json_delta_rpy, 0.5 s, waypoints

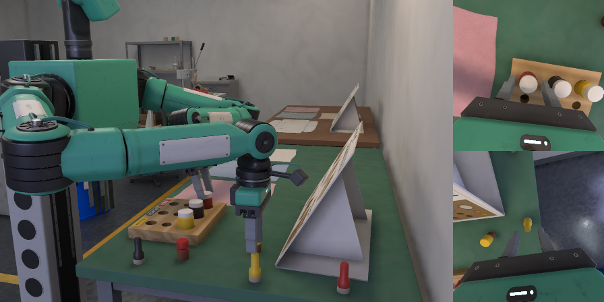R 629 -296 888, 1 0 -100, 0 -100 0, 40. L 413 22 872, 26 0 -97, -1 -100 0, 57. Base. Camera 803 -1066 1250, -28 94 -22, 96 28 -2

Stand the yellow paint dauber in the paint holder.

{"right": {"position": {"x": -0.1, "y": -0.2, "z": 0.0}, "rotation": {"roll": -0.1, "pitch": 0.0, "yaw": 0.0}}, "left": {"position": {"x": 33.9, "y": 44.9, "z": 35.4}, "rotation": {"roll": 0.1, "pitch": 1.9, "yaw": 0.5}, "grip": 0.54}, "base": {"forward": 0.0, "left": -0.1, "turn_left": 0.0}}
